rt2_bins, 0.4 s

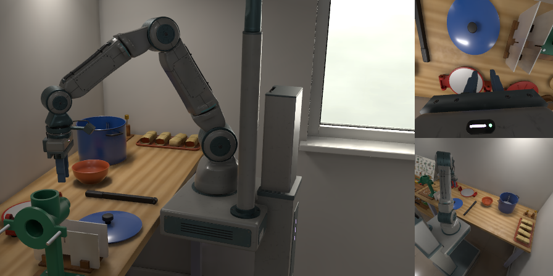R 420 323 1038, 0 -1 -100, -34 94 -1, 28. Base. Camera -390 1454 1590, 30 -90 -31, -95 -32 1

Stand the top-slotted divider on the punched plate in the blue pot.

0 98 207 111 128 128 96 190 128 128 128
